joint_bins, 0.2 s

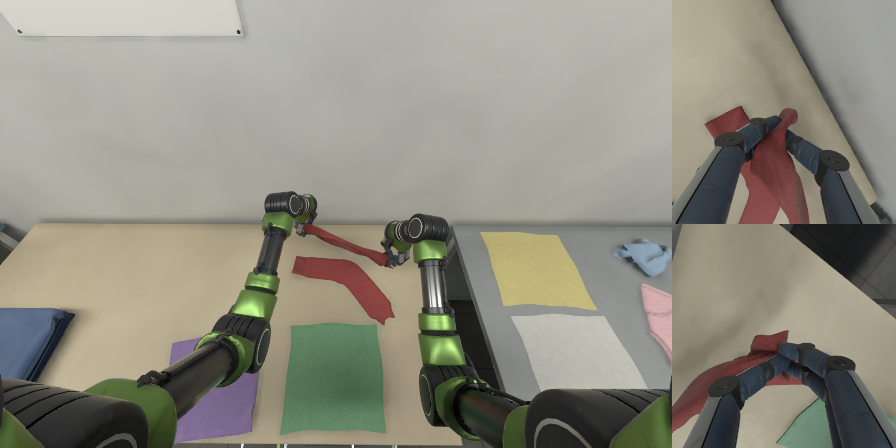R joints 0 9 102 24 -79 144, 570 -179 905, 0 0 -100, -79 -61 0, 0, tips 0 -3 141, 12 4 144, -12 6 145. L joints -9 24 79 21 -59 144, 699 98 905, 18 0 -98, 77 -63 14, 0, tips 0 -1 144, 12 -11 150, -12 -21 144. Torso joints 662. Base. Head 0 52. Camera 111 0 1661, 62 0 -79, 0 -100 0

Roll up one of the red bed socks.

126 123 131 127 131 129 0 128 128 128 128 128 128 128 128 128 129 123 132 129 129 127 0 128 128 128 128 128 128 128 128 128 128 128 128 128 128 128
